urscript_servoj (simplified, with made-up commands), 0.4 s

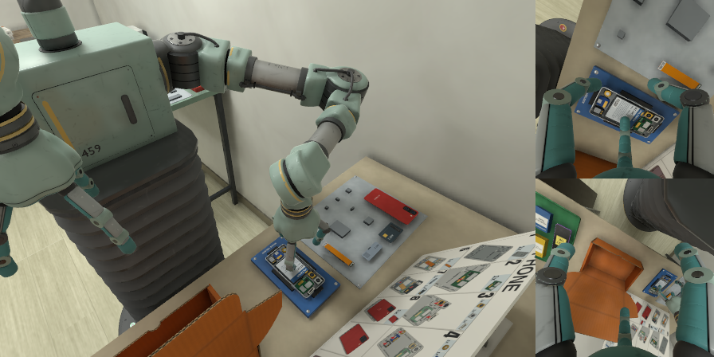R joints 151 27 -126 131 -66 71 145, 313 -120 299, 0 0 -100, 0 100 0, 142, tips 0 -82 147, 71 41 147, -71 41 147. L joints 77 43 -91 117 -139 114 96, 412 217 41, -7 12 -99, 51 86 7, 77, tips 0 45 147, 39 -23 147, -44 -25 149. Torso joints 399. Base. Camera 684 -86 608, -57 48 -66, 67 75 -4
right: servoj([2.6284, 0.4630, -2.1975, 2.2927, -1.1477, 1.2388, 2.5363])
right: rq_move(0)
right: set_thumb([0.000, -0.082, 0.147])
right: set_index([0.071, 0.041, 0.147])
right: set_middle([-0.071, 0.041, 0.147])
left: servoj([1.3482, 0.7586, -1.5914, 2.0376, -2.4192, 1.9843, 1.6787])
left: rq_move(116)
left: set_thumb([0.000, 0.045, 0.147])
left: set_index([0.039, -0.023, 0.147])
left: set_middle([-0.044, -0.025, 0.149])
set_torso([0.399])
set_base([0.000, 0.000, 0.0000])

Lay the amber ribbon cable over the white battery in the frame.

right: servoj([2.6275, 0.4628, -2.1979, 2.2927, -1.1483, 1.2379, 2.5364])
left: servoj([1.3543, 0.7752, -1.5715, 2.0069, -2.4024, 1.9836, 1.6808])
left: rq_move(155)
left: set_thumb([0.000, 0.034, 0.136])
left: set_index([0.029, -0.017, 0.134])
left: set_middle([-0.032, -0.018, 0.137])
set_base([0.000, 0.000, 0.0005])
